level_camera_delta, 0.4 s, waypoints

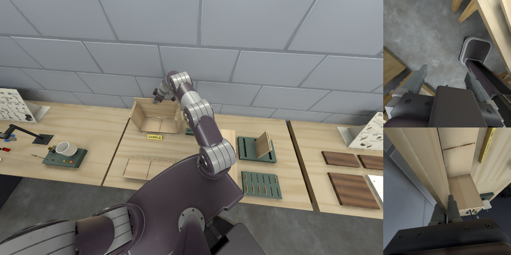R -267 718 633, -58 82 5, -9 1 -100, 10. L -473 655 -193, 0 100 0, 82 0 57, 94. Base. Head -34 60. Camera 1734, 0 87 50, 100 0 0

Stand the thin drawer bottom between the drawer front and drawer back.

R500548500499499499491 L500500501500501500500 B500500500
